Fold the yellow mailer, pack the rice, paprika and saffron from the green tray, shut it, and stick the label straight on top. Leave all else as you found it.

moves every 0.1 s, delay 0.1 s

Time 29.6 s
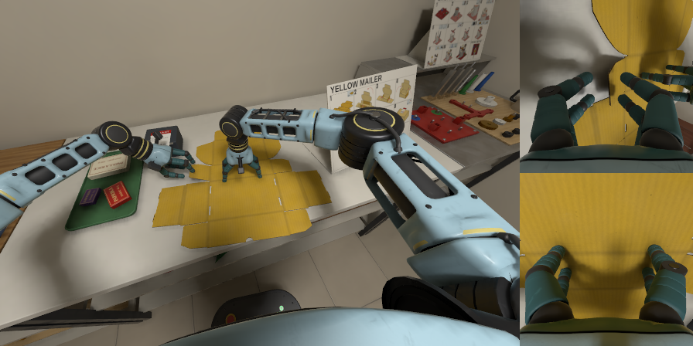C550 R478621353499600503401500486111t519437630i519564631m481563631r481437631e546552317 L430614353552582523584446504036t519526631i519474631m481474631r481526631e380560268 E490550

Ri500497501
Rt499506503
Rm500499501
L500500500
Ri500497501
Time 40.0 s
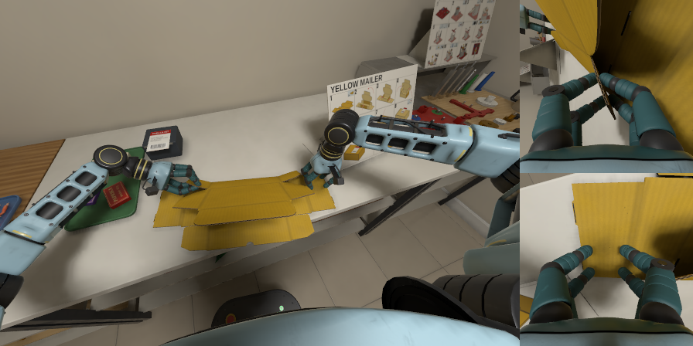C550 R543616340500600504401500486035t519474631i519525631m481526631r481474631e604547293 L442614336580559509447578466000t518498627i519483628m481495627r481508631e381580256 E490550

R500502500 L500503500499500500500t500495497r500463469
R500507500 L499502502493498497500
R500510499 L497501505487496493500m500510495
R500511499 L497500506483495491500r500464469
R500509499 L496499506481495490500t500493496i500531482r500464467
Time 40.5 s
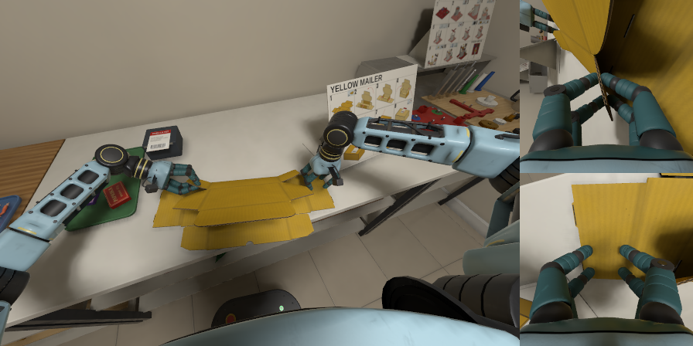C550 R543618340500600504401500486035t519474631i519525631m481526631r481474631e603548293 L442614337583555504452576456000t519500628i519486628m481493627r481506630e383581259 E490550

R500508499 L497498506481495489500t500491495i500529483m500513494r500464467
R500506499 L497497506480494489500i500528484r500465468
Ri500501500 L497498506480494489500
L497498506480494489500m500515493
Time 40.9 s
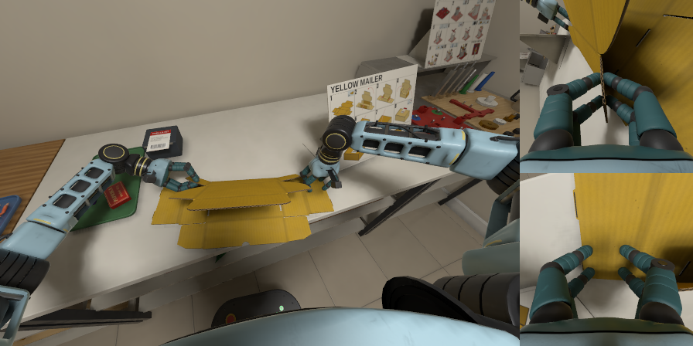C550 R543620340499600504401500486035t519474631i519525631m481526631r481474631e603549294 L441613339590544498465568436000t519501628i519488629m481491628r481504629e388583264 E490550

L497499505480493489500
L496499505481491490500
L496499504481490490500
Rt500499501 L496499504481489490500e502502500
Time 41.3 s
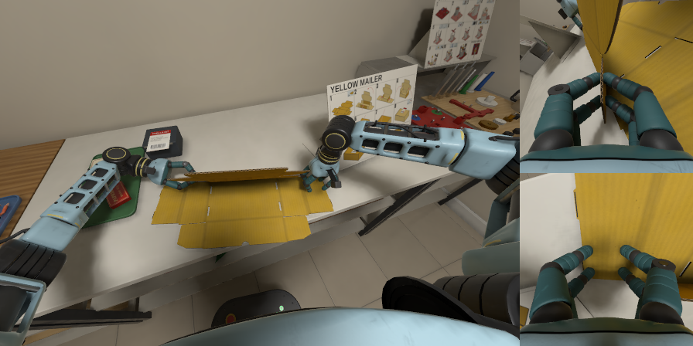C550 R543620340500600503401500486035t519475631i519526631m481526631r481474631e603549294 L440613341595532497479554418000t519501629i519488629m481490628r481503628e390584267 E490550

Rt500498501 L496500503481489490500t499489494r500467470
Ri500500501 L496500503481489491500
L496500502481488492500
L497500502480487493500
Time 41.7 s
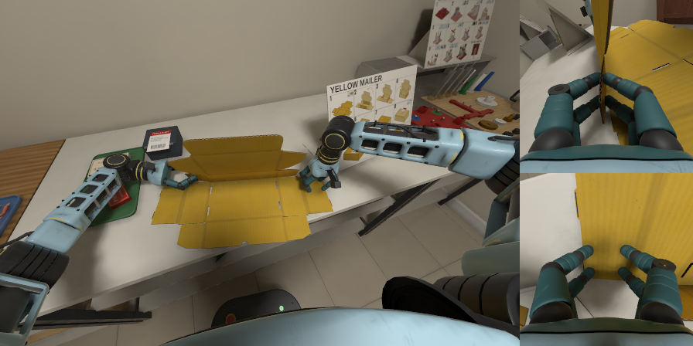C550 R543620340500600503401500486035t519475631i519526631m481526631r481474631e603549294 L440613342598522503495535406000t518501628i519488629m481490628r481502628e390586265 E490550

Rt500497501 L497500502480486493500t500489494m501518492r500468471
L496500502480486494500
R501505499 L496500502481487494500
Rt500496501 L496500503482489495500
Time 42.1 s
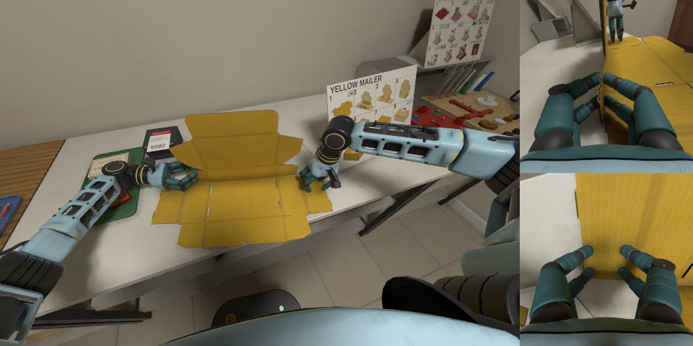C550 R543620340499600503401500486035t519475631i519526631m481526631r481474631e603549294 L440613343598518512510515402000t518501629i519488629m481489628r481502628e388587262 E490550

L496500504483492496500
L496500505484496497500i500528482m500520491r500470472
L496500505485497497500
Rt500495501i500499501 L496501505486498497500
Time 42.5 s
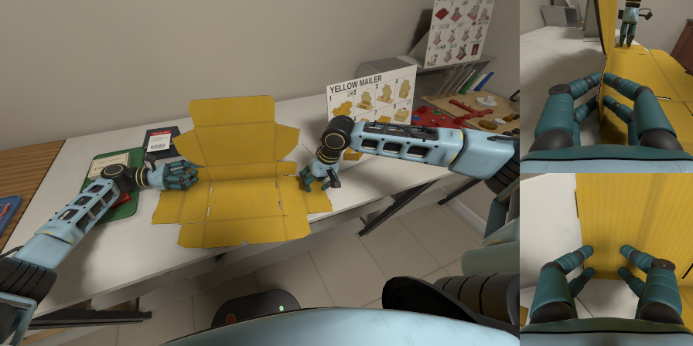C550 R542620341499600503401500486035t519475631i519526631m481526631r481474631e603549294 L440613345597517518520494402000t518502629i519489629m481488629r481501627e387587260 E490550

L495501505486498497500
L495501504488499498500t500494497i500515493m500511496r500483489
Rt500495501 Lt500499500i500499500m500501500r500501500
L495500500t500502500i500498500m500498500r500502500
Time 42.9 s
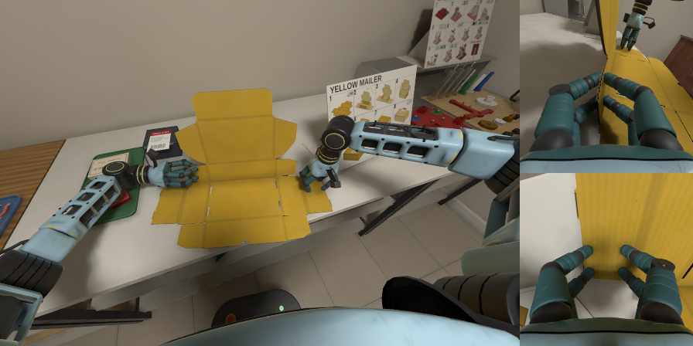C550 R542620341499600503401500486035t519475631i519526631m481526631r481474631e603549294 L439613347597517517520477405000t518502629i519489630m481488629r481501627e389586263 E490550

Rt500495501 L495500499t500504500i500496500m500496500r500504500
R502498498 L496500499t500515500i500490500m500489500r500513501
R502486496 L498499499t500521501i500482500m500482501r500522502e497497500
R502471492 L493498498501497501500t500518501i500487500m500487501
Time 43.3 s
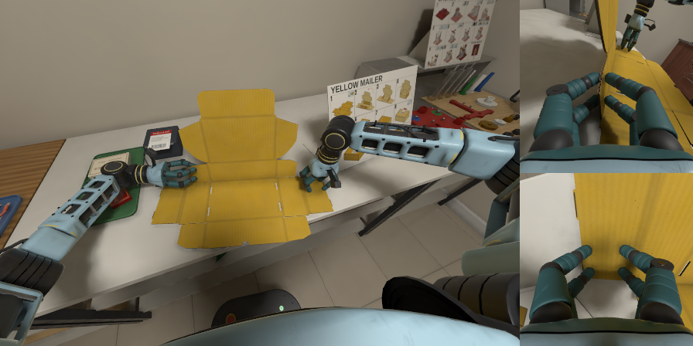C550 R543620340499600503401500486037t519472631i519525631m481526631r481474631e604549294 L438613347597517517521474406008t518508629i519484630m481483630r481506628e389586263 E490550

R499456487t500502500 L482495494502494502500t500510501i500495501m500495501r500513502
R497448482t500503499i500500499 L471493491503491502500i500501501m500502501
R495444479t500504499 L466492490504490503500e484498473
R496453482 L472494492503491502500t500501500m500502500
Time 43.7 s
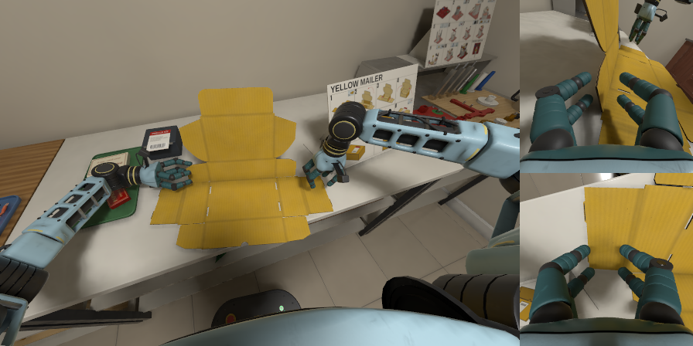C550 R542607337499600504401500486038t519472632i519525632m481526631r481474631e605546290 L433611346596518523527476407036t518525631i519473631m481472631r481525631e384584258 E490550

R498470488t500501500 L483496495
hold
L498499499501499500500
hold
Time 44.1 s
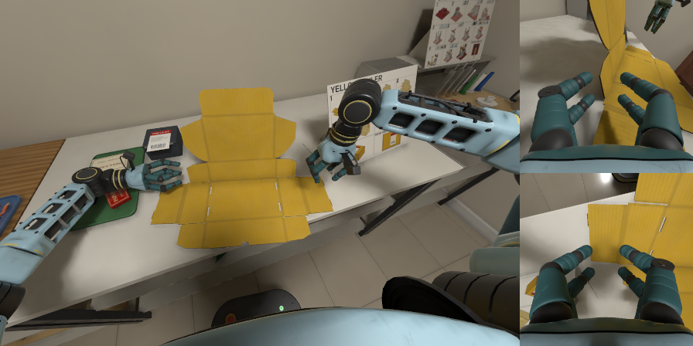C550 R542596332500600504401500486035t519474631i519525631m481526631r481474631e607543289 L426610344593519531534479408036t518526631i519474631m481474631r481525631e381584253 E490550

hold
B499500501
B491497505
B477492513
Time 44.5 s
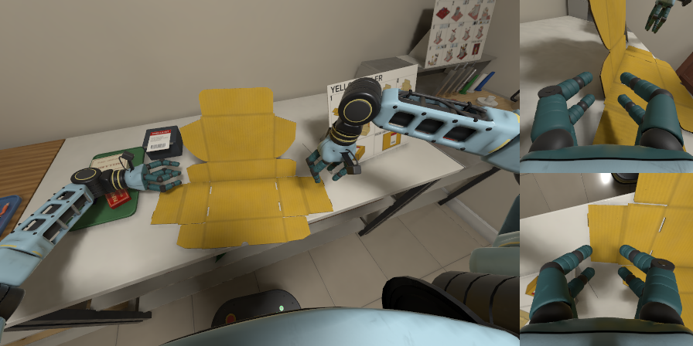C550 R541595332500600504401500486035t519474631i519525631m481526631r481474631e606543289 L425610344593519531535480408036t518526631i519474631m481475631r481525631e381584252 E490550

B464487521
B456484526
B455484526
B462486522
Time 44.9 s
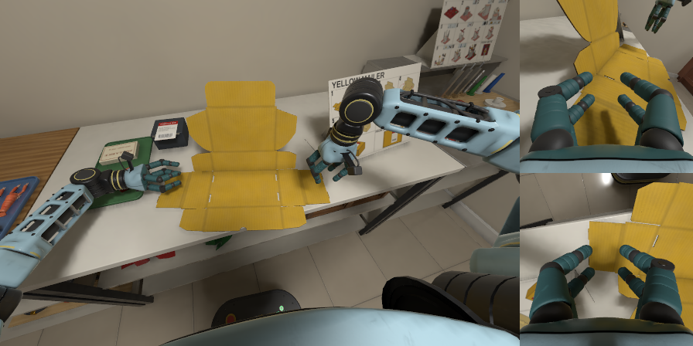C550 R542595332500600504401500486035t519474631i519525631m481526631r481474631e607543288 L425610344593519531535480408036t518526631i519474631m481474631r481525631e382584249 E490550

B476491515
hold
hold
hold
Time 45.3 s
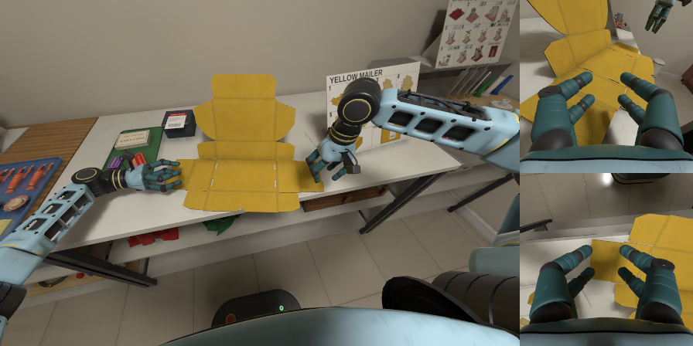C550 R541595333499600504401500486035t519474631i519525631m481526631r481474631e605543291 L425609345593519531535480408036t518526631i519474631m481474631r481525631e380584254 E490550

hold
hold
hold
hold
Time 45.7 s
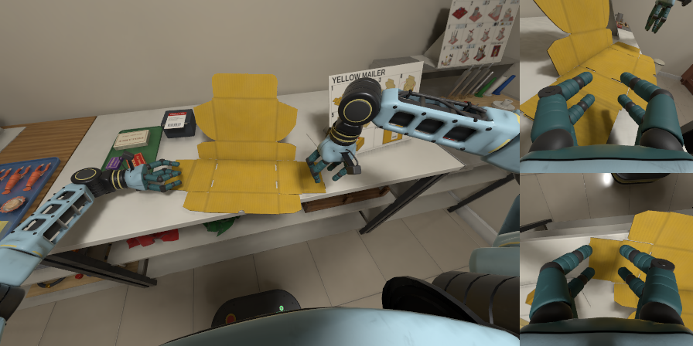C550 R542595332500600504401500486035t519474631i519525631m481526631r481474631e607543289 L425610344593519531535480408036t518526631i519474631m481474631r481525631e381584252 E490550

hold
L503496501505505504500t500509500i500492500m500491500r500509500
L507492501511509509500t500520500i500480500m500479500r500521500
L510489502515512512500t500521500i500479500m500479500r500521500
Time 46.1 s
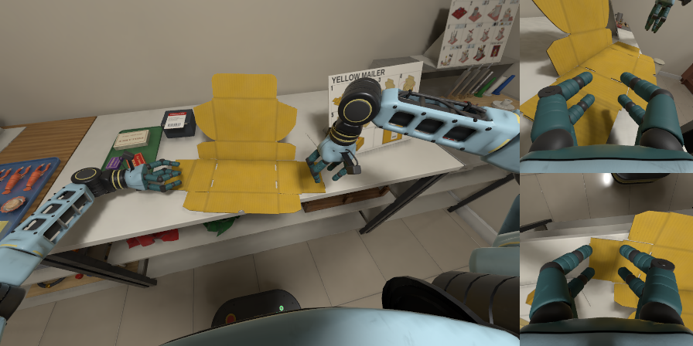C550 R542595332500600504401500486035t519474631i519525631m481526631r481474631e607543289 L426609344593520529533483407043t518530631i519471631m481471631r481529631e382584254 E490550

L511488503516513513500t500514500m500484500r500516500
L511488503516514513500
L511489502515514513500
L510489502515514513500
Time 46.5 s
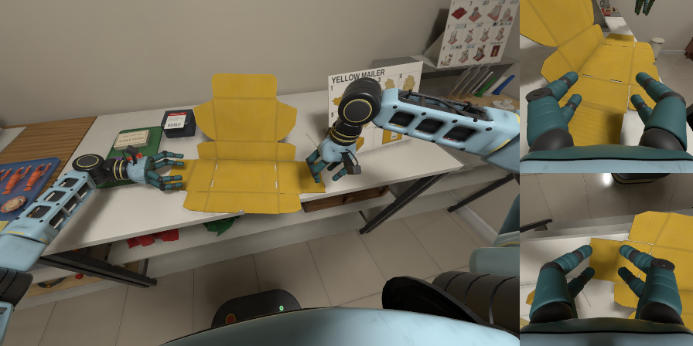C550 R541595332500600504401500486035t519474631i519525631m481526631r481474631e606543289 L429606345594528521521503402078t518548631i519453631m481453631r481547631e383582258 E490550

L511488502516514513500
L510488503516514513500
L511488503516514513500
L511488503516514513500
